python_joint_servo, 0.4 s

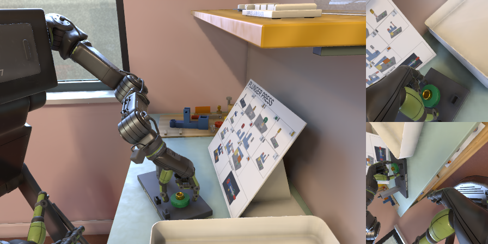R joints 15 32 -10 76 -80 93 -121, 402 -178 102, -37 91 17, 34 31 -89, 96, tips 15 -12 123, 21 106 124, 4 106 125, -13 107 122, -28 104 102. L joints 51 11 -69 75 14 -85 84, 568 53 39, 0 -1 -100, -90 -44 0, 39, tips 15 -10 125, 15 -84 126, 6 -44 74, -10 -40 66, -21 -39 60. Torso joints 459. Base. Camera 859 -511 504, -41 83 -37, 90 43 -3
right.servo_j([0.270, 0.564, -0.181, 1.329, -1.397, 1.629, -2.116])
right.gripper.move(0.096)
right.move_thumb(0.015, -0.012, 0.123)
right.move_index(0.021, 0.106, 0.124)
right.move_middle(0.004, 0.106, 0.125)
right.move_ring(-0.013, 0.107, 0.122)
right.move_little(-0.028, 0.104, 0.102)
left.servo_j([0.894, 0.188, -1.198, 1.306, 0.237, -1.488, 1.466])
left.gripper.move(0.039)
left.move_thumb(0.015, -0.010, 0.125)
left.move_index(0.015, -0.084, 0.126)
left.move_middle(0.006, -0.044, 0.074)
left.move_ring(-0.010, -0.040, 0.066)
left.move_little(-0.021, -0.039, 0.060)
torso.move(0.459)
base.move(0.000, 0.000, 0.000)

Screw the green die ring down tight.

right.servo_j([0.269, 0.563, -0.181, 1.331, -1.398, 1.628, -2.115])
left.servo_j([0.914, 0.036, -1.147, 1.103, 0.190, -1.686, 1.731])
left.gripper.move(0.030)
left.move_thumb(0.015, -0.016, 0.125)
left.move_index(0.015, -0.075, 0.126)
left.move_little(-0.022, -0.039, 0.059)
